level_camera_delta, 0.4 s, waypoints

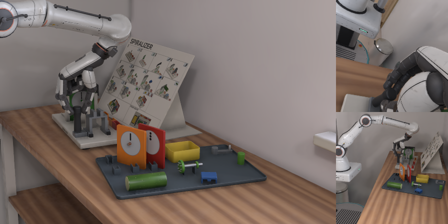R -291 510 1726, 0 100 -1, -99 0 -11, 21, tips 21 45 176, 34 87 178, 9 86 177, -14 61 81, -31 59 73. Base. Camera 1450, 1 29 96, 100 -2 0

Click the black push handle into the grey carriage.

R500502500502501500503t500498500i500502500m500502500r500500500l501500500 B500500500
